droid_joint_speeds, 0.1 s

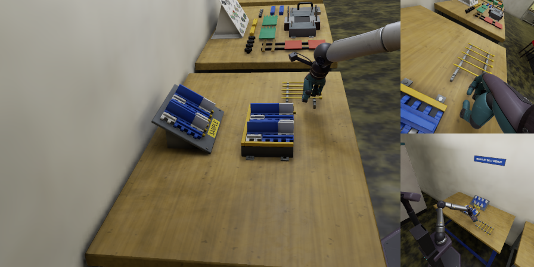R joints -39 41 -66 99 19 43 71, 560 -139 48, 25 15 -96, -1 -99 -16, 5, tips 18 32 106, 18 62 108, 7 43 73, -10 41 65, -21 39 59. Torso joints 530. Base. Camera 595 1514 766, 20 -87 -45, -98 -18 -8

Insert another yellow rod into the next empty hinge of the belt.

[0.31, 0.24, -0.03, -0.06, -0.15, -0.24, -0.17, 0.94, 0.000, 0.000, 0.000, 0.000, 0.000, 0.000, 0.000, 0.000, 0.000, 0.000, 0.000, 0.000, 0.000, 0.000, 0.000, 0.000, 0.000, 0.000, 0.00]
